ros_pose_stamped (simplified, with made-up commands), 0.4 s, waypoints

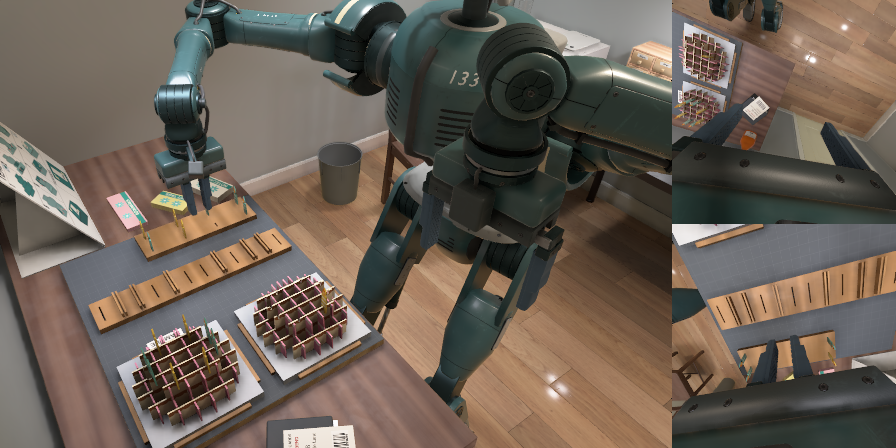R 409 -282 148, -1 0 -100, 99 -15 -1, 19. L 395 284 382, 0 0 -100, 0 100 0, 110. Base. Camera 778 477 771, -53 -56 -64, -73 69 0
right_pose: {position: {x: 0.4089, y: -0.2819, z: 0.1479}, orientation: {x: -0.759, y: -0.651, z: 0.004, w: 0.001}}
right_gripper: {position: 0.0186}
left_pose: {position: {x: 0.3951, y: 0.2836, z: 0.3823}, orientation: {x: -0.001, y: 1.000, z: -0.001, w: 0.000}}
left_gripper: {position: 0.1100}
base: {forward: 0.0000, left: 0.0000, turn_left: 0.000}

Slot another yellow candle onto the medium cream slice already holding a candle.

right_pose: {position: {x: 0.4178, y: -0.3511, z: 0.1128}, orientation: {x: -0.760, y: -0.650, z: 0.004, w: 0.000}}
left_pose: {position: {x: 0.3950, y: 0.2836, z: 0.3825}, orientation: {x: -0.001, y: 1.000, z: 0.000, w: 0.000}}
base: {forward: -0.0001, left: -0.0001, turn_left: 0.000}
